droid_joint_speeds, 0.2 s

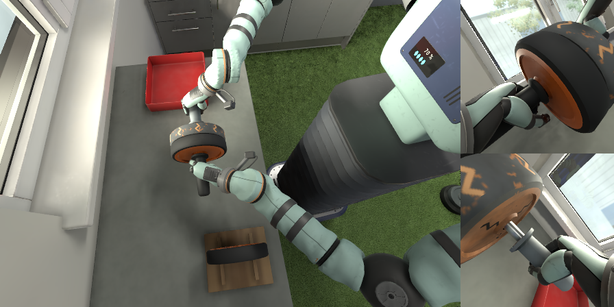R joints 50 47 -59 97 54 -84 91, 533 -194 955, 0 -4 -100, 100 -9 1, 0, tips 14 35 101, 17 44 102, 5 38 101. L joints 50 26 -69 77 -1 -29 100, 562 -30 931, 30 -46 -83, -85 26 -45, 0, tips 16 -30 105, 17 -35 76, 4 -26 65. Torso joints 365. Base. Camera 509 190 1521, -8 -38 -92, -97 23 -1

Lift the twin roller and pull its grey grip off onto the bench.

[-0.09, 0.21, 0.05, 0.08, 0.01, 0.16, -0.14, 1.00, 0.000, 0.000, 0.000, 0.000, 0.000, 0.000, 0.000, 0.000, 0.000, 0.00, 0.00, 0.00, 0.00, 0.00, -0.01, 0.00, 1.00, 0.000, 0.000, 0.000, 0.000, 0.000, 0.000, 0.000, 0.000, 0.000, 0.000, 0.000, 0.000, 0.00]
